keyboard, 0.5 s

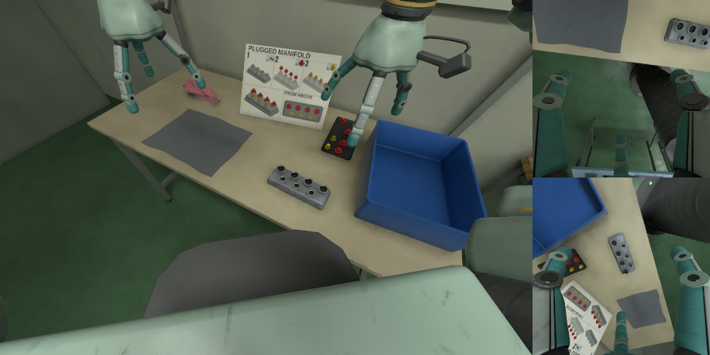R 180 223 318, 0 100 0, -99 0 -14, 142, tips 0 -82 147, 71 41 147, -71 41 147. L -224 209 394, 0 100 0, 99 0 14, 142, tips 0 82 147, 71 -41 147, -71 -41 147. Base. Head -8 54. Camera 594, 0 81 59, 100 0 0

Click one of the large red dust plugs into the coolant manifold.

B -33 -82 17.1
